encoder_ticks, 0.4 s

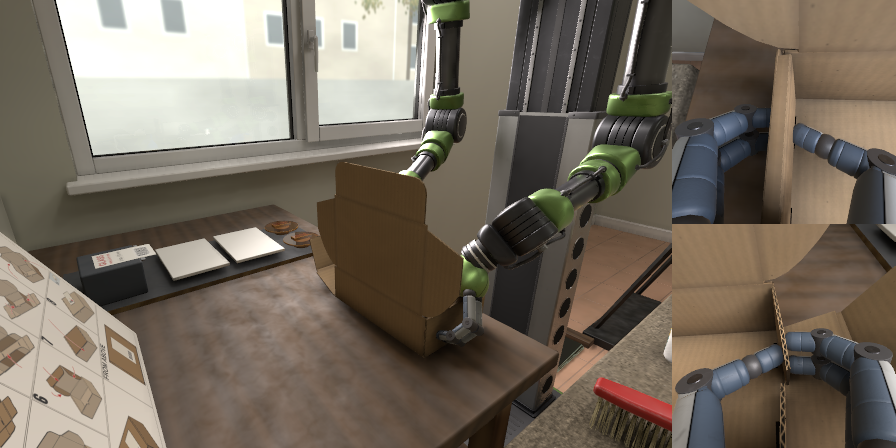R joints -18 -17 86 73 -24 25, 491 -84 42, 86 -3 -51, 1 -100 6, 0, tips 0 -8 129, 12 8 130, -12 8 130. L joints -3 -13 90 42 -47 55, 501 168 21, 64 15 -75, 2 -98 -17, 4, tips 0 13 126, 12 -8 130, -12 -6 129. Torso joints 746. Base. Camera 926 486 410, -54 -77 -34, -82 58 -2
1838,1852,3031,2880,1781,2331,0,0,-8,129,12,8,130,-12,8,130,2011,1897,3075,2523,1508,2679,4,0,13,126,12,-8,130,-12,-6,129,746,0,0,2048

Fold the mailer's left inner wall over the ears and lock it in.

1836,1844,3055,2853,1780,2359,22,0,-23,129,12,21,130,-12,22,130,2014,1896,3068,2531,1507,2667,0,0,7,123,12,1,125,-12,0,126,745,0,0,2048
